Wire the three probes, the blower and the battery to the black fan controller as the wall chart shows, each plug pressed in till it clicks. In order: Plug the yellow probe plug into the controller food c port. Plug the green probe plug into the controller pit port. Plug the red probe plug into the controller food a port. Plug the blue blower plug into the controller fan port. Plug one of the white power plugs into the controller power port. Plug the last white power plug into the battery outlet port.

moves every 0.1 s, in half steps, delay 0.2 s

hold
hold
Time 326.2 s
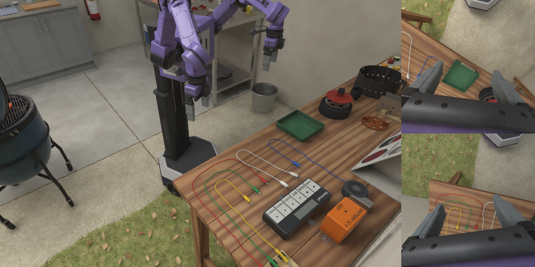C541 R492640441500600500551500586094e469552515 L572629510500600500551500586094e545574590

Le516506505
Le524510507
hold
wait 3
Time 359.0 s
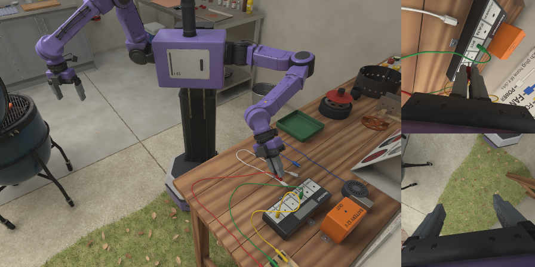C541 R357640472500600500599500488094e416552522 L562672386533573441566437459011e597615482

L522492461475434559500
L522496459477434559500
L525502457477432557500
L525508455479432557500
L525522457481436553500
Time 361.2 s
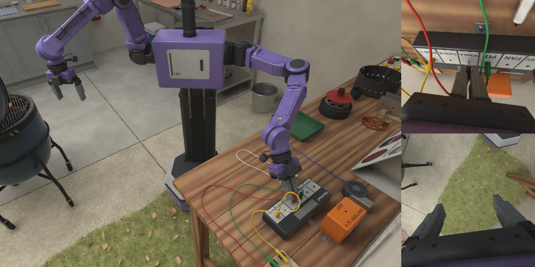C541 R357640472500600500599500488094e416553522 L571682371527579444590500543011e591620475

L500518500
L500520500
L500520500502500500500
L500522500
L500524500
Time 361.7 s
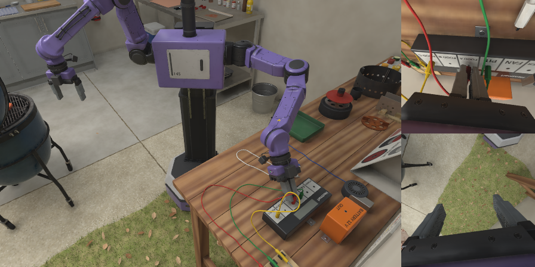C541 R357640472500600500599500488094e416553522 L570684371527578444590500543011e591620475

L500528500
L500528500
hold
L500520500
L500516500
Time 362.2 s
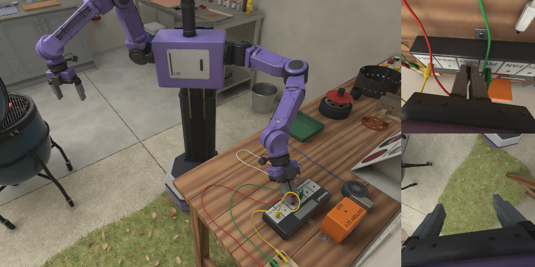C541 R357640473500600500599500488094e416553522 L570686371528578443590500544011e590621475

L500510500
L500506500
L500504500
hold
hold
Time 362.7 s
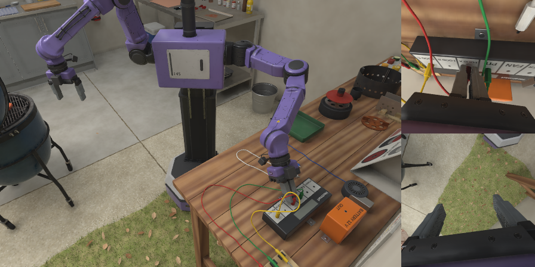C541 R357640472500600500599500488094e416553522 L570686371527578444590500543011e590621475

L500504500
hold
hold
L500504500502500500515
hold
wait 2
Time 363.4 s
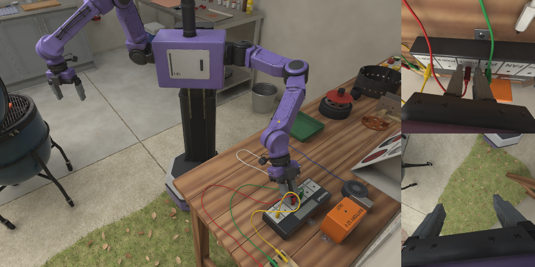C541 R357640472500600500599500488094e416553522 L570686371527579444590500543026e590620475

L498490506
L493474516
L492454532502510494500
L497436550507524480500e540482538
L507430558512540467500
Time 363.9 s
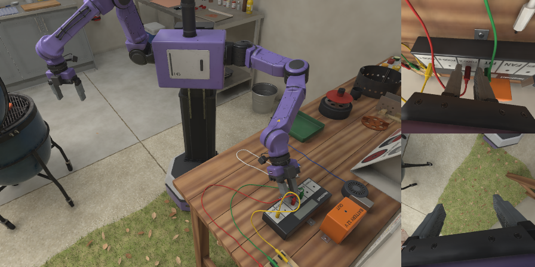C541 R357640472500600500599500488094e416553522 L570683372527579445590499543026e591619476

L519434559517554455500
L527444556521562447500
L533450552523566441500
L535458552526568439503
L535464552528568438500
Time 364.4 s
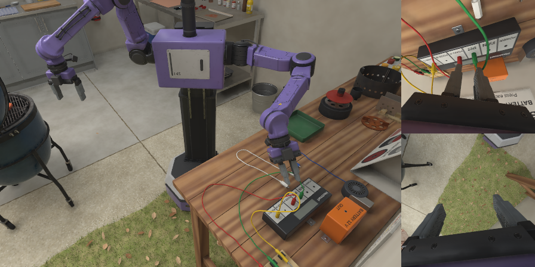C541 R357640472500600500599500488094e416553522 L573671383530576443595471510026e600616485

L533470552528568438500
L531478550530566438500
L531486550530566438504
L529494550530564438500
L527502550530564438503
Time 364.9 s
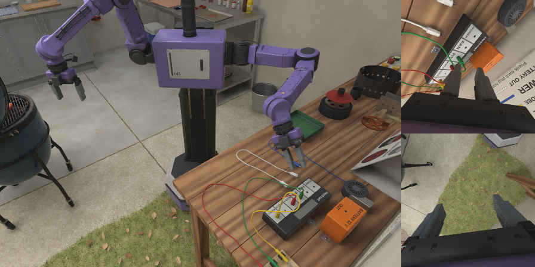C541 R357640472500600500599500488094e416553522 L579666392534574442574440468033e605615493

L525510552532564438500
L523516551534564438503
L523524551534562438500
L521528549534562438500
L521532549534562438500
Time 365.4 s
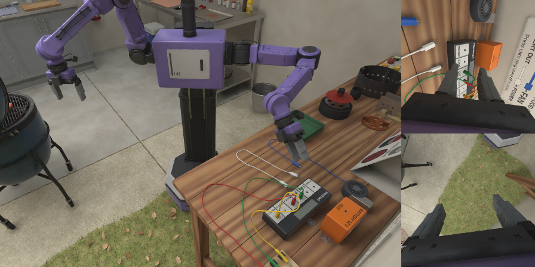C541 R357640472500600500599500488094e416553522 L584667402539570441524430433039e610617501

L521532549536560436505
L521532551536560436500
L521532551536560436503
L521532551538558436500
L519530549538556438500
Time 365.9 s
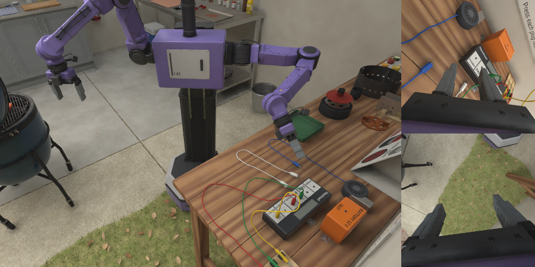C541 R357640472500600500599500488094e416553522 L588673411543567439467449420047e613621510

L519528547536552440500
L516526541533546448505
L514520533527538457500
L511514525520526469500
hold
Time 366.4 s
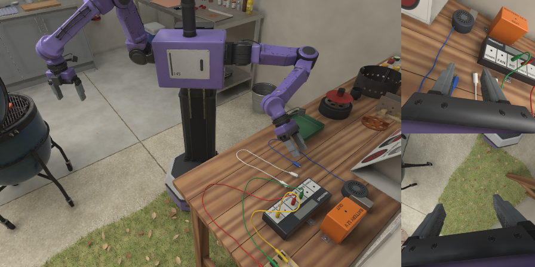C541 R357640472500600500599500488094e416552522 L592679420547563438426491434052e615625520

hold
L500502502
hold
hold
hold
L500518500500502500475
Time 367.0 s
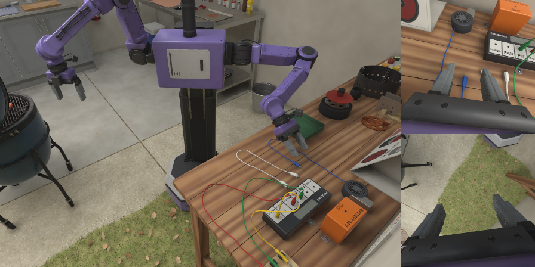C541 R357640472500600500599500488094e416552522 L592680422548562438421500438052e615626521

L500538500
L500566500
L500582500500502500500
L500580502
L500566502
L500542502
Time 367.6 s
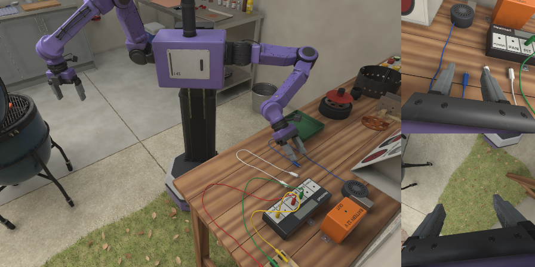C541 R357640472500600500599500488094e416552522 L592687422548562438421500439052e615625518

hold
hold
hold
L500502500
L500500500500500500473
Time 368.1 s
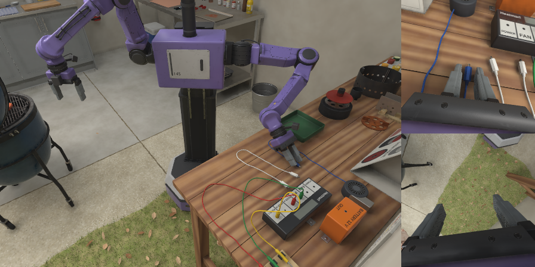C541 R357640472500600500599500488094e416552522 L593696422548562438421500439027e614625515

hold
hold
L500500500
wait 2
L500480500
L500460500498498502500
L500436498491490520500
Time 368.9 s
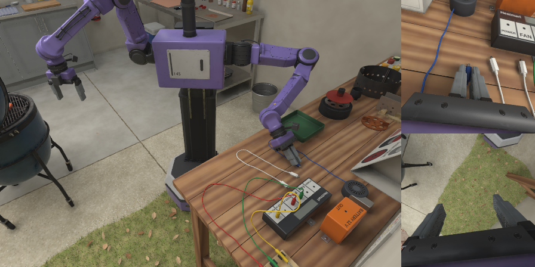C541 R357640472500600500599500488094e416552522 L593696422548562438421500439013e614625515

L498422496484478541500e509504553
L499420488478468561500e507504550
L497424478476460571500
L496436466476456577500
L495448456477454579500
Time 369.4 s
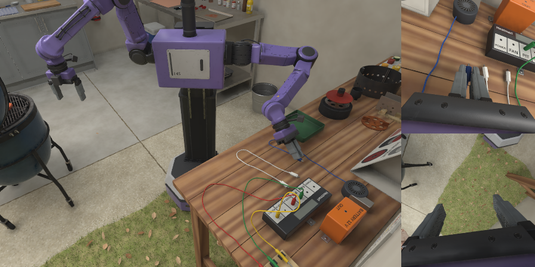C541 R357640472500600500599500488094e415552522 L592685422543565438427484433013e615626522

L491460449479452579500
L491470445483452579500
L491476443485450579500
L493480444487448579500
L493484444491448580500
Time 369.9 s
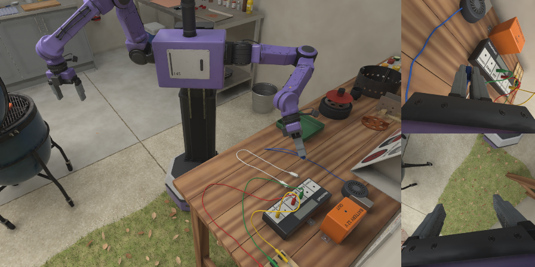C541 R357640472500600500599500488094e416552522 L591676414526574438468446422013e615625522

L493484444493446580500
L493484442497446580500
L493484442499446578500
L495486440503446578500
L496488438506446576500
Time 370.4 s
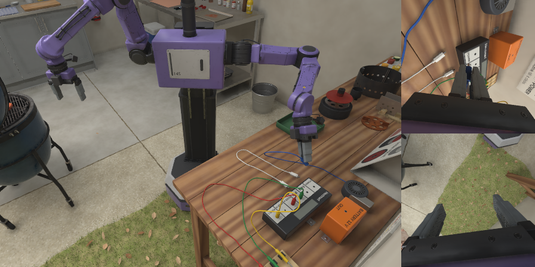C541 R357640472500600500599500488094e416552522 L590673403506579440527440425013e614622515

L494494434510446577500
L494504432512446575500
L494522434514448571500
L495540440514454565500
L497554456509466547500
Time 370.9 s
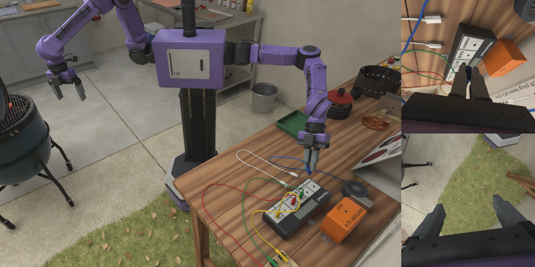C541 R357640472500600500599500488094e416552522 L589671391486580442576471442013e611618505

L498556472
L499542486501492510500
L500526496
hold
hold
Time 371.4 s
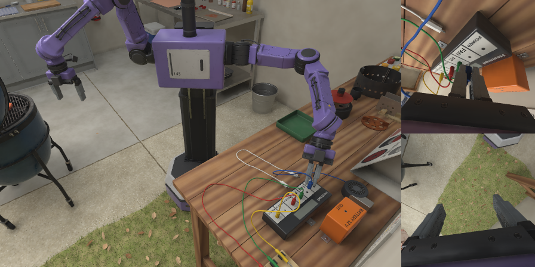C541 R357640472500600500599500488094e416552522 L588680382475578443591499459013e607618495

hold
hold
hold
L500504500
L498508500e502512500
L498512500e500512500
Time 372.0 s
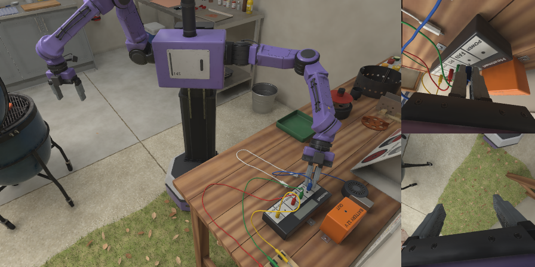C541 R357640472500600500599500488094e416552522 L588681382475578443591499459013e607618495

L500514500e500510500
L500516500
L500516500
L500516500
L500518500
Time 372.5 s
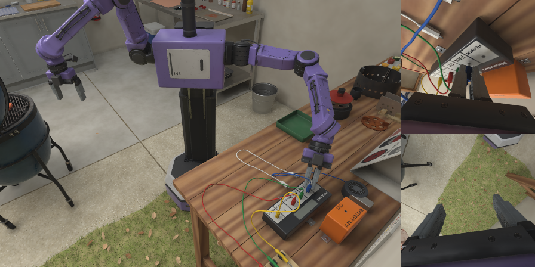C541 R357640472500600500599500488094e416552522 L588684382475578443591499459013e607620495

L500520500
L500522500
L500526500
L500528500
hold
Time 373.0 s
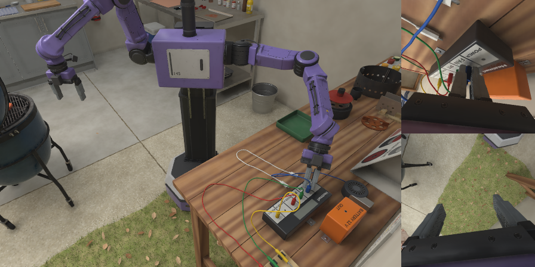C541 R357640472500600500599500488094e416552522 L588685382475577442591499459013e607620495

hold
L500516500
L500512500
L500508500
L500504500
hold
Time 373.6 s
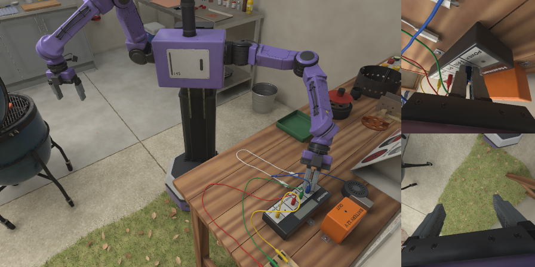C541 R357640472500600500599500488094e415552522 L588686382475577442591499459013e607620495

hold
hold
L500500500500500500500
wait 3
L500500500500500500514
L500500500500500500513
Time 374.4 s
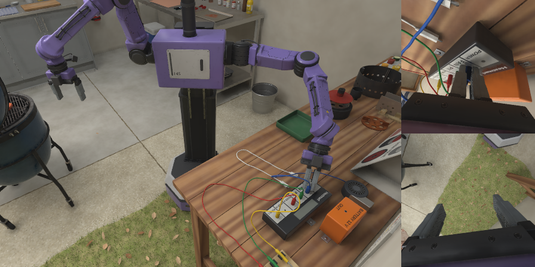C541 R357640472500600500599500488094e416552522 L588686382475578443591499459013e607620495

hold
hold
hold
L504488508
L507472518500502498500
L506450528499510486500
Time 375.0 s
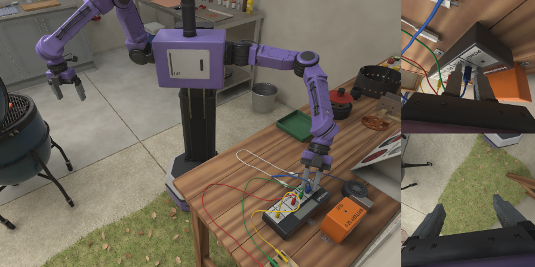C541 R357640472500600500599500488094e416552522 L588685382475578443591499459026e607620495

L502432534494520470500
L490428529491532453500
L481432519488542439500
L473442510488548431500
L472450504488552425503
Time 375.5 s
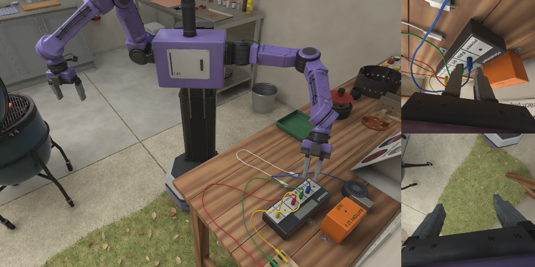C541 R357640472500600500599500488094e416552522 L588676387481580443585485450026e609618501

L472460504492552425500
L474470504494552424503
L476482507496552424500
L475492509500552424504
L477504511502552424500
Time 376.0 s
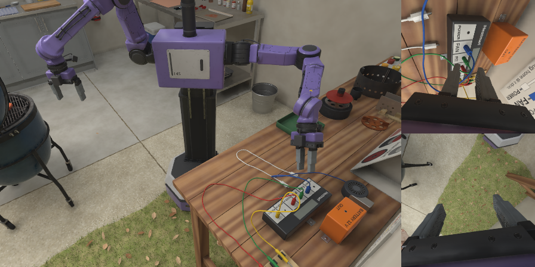C541 R357640472500600500599500488094e416552522 L583667389500581441547448429032e610616501

L479512513506550424503e491500481
L481520515508550424500
L481526515512548425503
L483530515514548425500
L483534517517548423503
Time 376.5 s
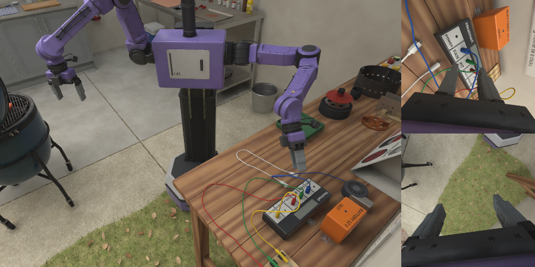C541 R357640472500600500599500488094e416553522 L579669391520577439491440421042e608615498

L483536517521546423500
L483534517523546423504
L485534517524542427500
L485532515524538431503e474496462
L487526513521532443500e476498467
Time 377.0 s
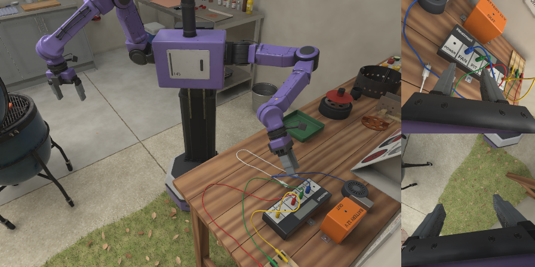C541 R357640472500600500599500488094e416553522 L576675394538570439442467426049e605614492

L489520511519524453500e480504471
L494512508512516471500e487504481
L496508504507508482500e493498490
Le496498496
hold
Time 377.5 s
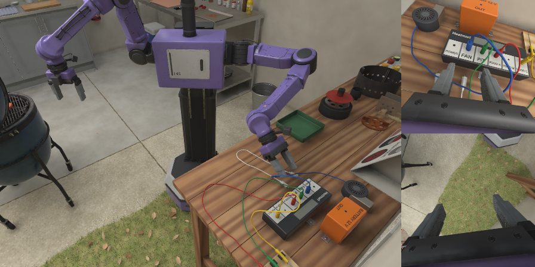C541 R357640472500600500599500488094e415552522 L574680396550562439423499436052e600613486

hold
L500498500
L500500502500500500469
L493504512
L485510525
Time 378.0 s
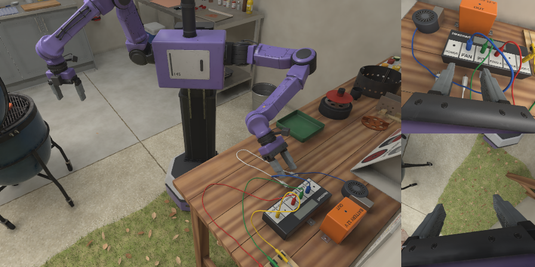C541 R357640472500600500599500488094e416553523 L574680396550562439423501437050e600613485

L476518539500502502500
L471526546
L473538545
L478552537500502500500
L485560523
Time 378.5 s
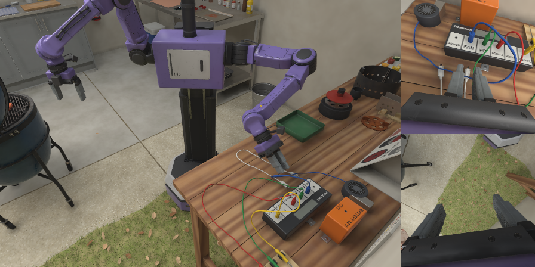C541 R357640472500600500599500488094e416553523 L570683403549562439422500437021e601614486

L493564510
L498554500
L502540492e489516485
L505526484
L509514477
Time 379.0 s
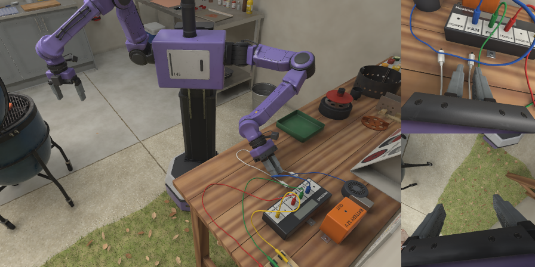C541 R357640472500600500599500488094e416553523 L568693405549562439422500438021e598616483

L514506471
L518504469
L522502469
L522500471
L519500477
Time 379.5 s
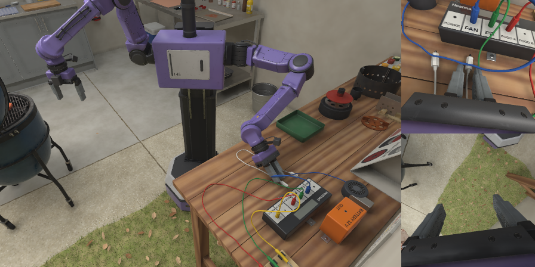C541 R357640472500600500599500488094e416553523 L571696400549562439422500438021e597617481

L513498483
hold
hold
hold
L500500500498500500479
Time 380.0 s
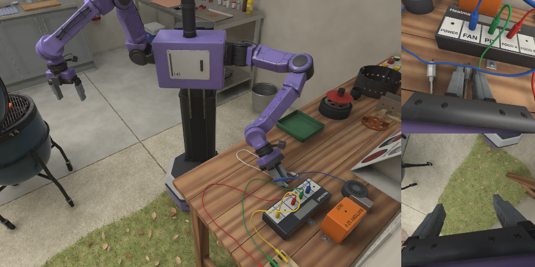C541 R357640472500600500599500488094e416553523 L573696397549562439422500438021e596617481

hold
hold
hold
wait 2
L491494514
L478486529500500502500
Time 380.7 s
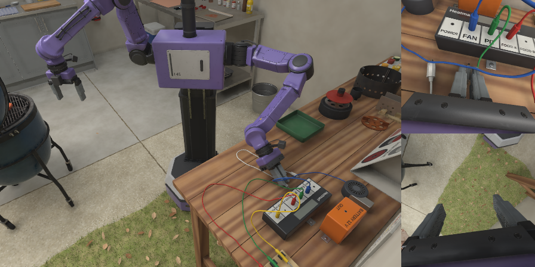C541 R357640472500600500599500488094e416553523 L573696397549561438422500438013e596617481

L465468546498496508500
L457452554493490520500
L461436548486480537500
L472428536481470555500
L487426519478462567500
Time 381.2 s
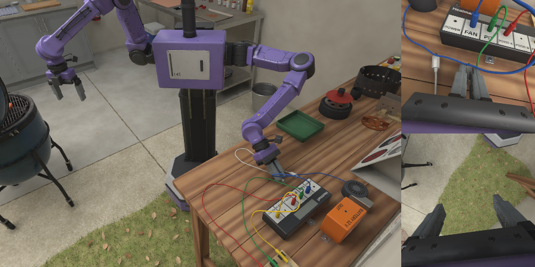C541 R357640472500600500599500488094e416553523 L569692402548562438423496437013e598616483

L498428506478458573500
L510434495478456575500
L519442487480454575500
L529454482481452577500
L537462476485452577500
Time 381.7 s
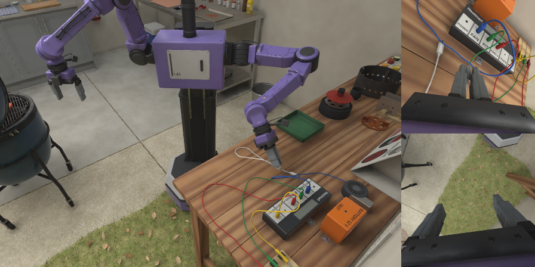C541 R357640472500600500599500488094e416553523 L566679406535571439448460424013e606615494

L544472472488450575500
L546480471490450576500
L548486471494450574500
L550488471496450574500
L552490471498448574500
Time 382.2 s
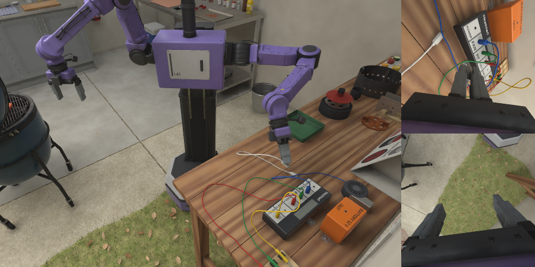C541 R357640472500600500599500488094e416553523 L574672401514579440506439421013e611618505

L552490471502448574500
L554494469504448574500
L556496467506448574500
L560504465510446573500
L562512466512448573500
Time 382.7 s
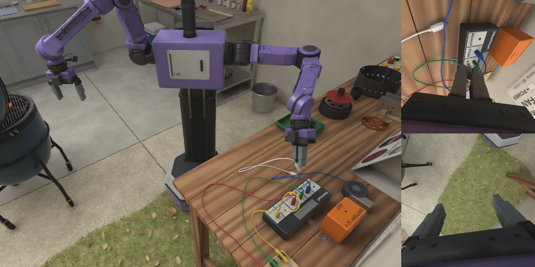C541 R357640472500600500599500488094e416553523 L583670396495581442558455432013e612619507

L558530467514452567500
L552544471513458559500
L537552478510470541500
L525552485
L512538493
